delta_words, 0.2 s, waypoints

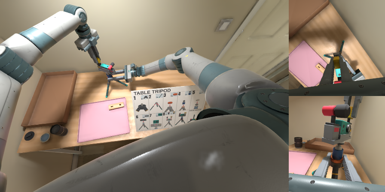R -255 673 537, -99 13 -10, -10 0 100, 40. L -300 527 555, 0 100 0, 38 0 92, 17. Base. Camera 1611, 0 87 49, 100 0 0

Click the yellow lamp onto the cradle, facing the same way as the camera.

R right 0 tipaway 0 close 10 L right 1 down 8 close 8 B500500500
